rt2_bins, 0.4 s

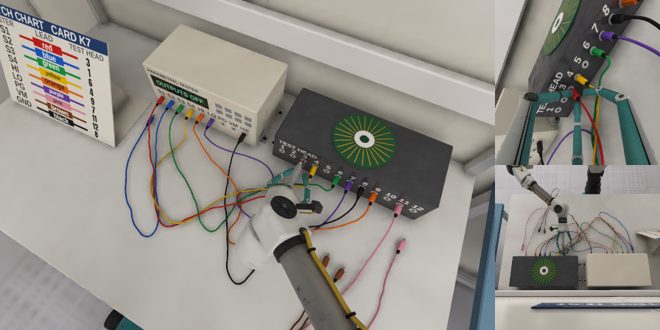R 731 -257 51, 85 0 -53, -53 0 -85, 24, tips 0 -17 200, 18 10 200, -15 9 199. Base. Camera 386 -288 724, 40 21 -89, 47 -88 0

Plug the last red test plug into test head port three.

0 126 128 127 129 125 127 230 128 132 128 123 124 127 131 127 128 128 128 128
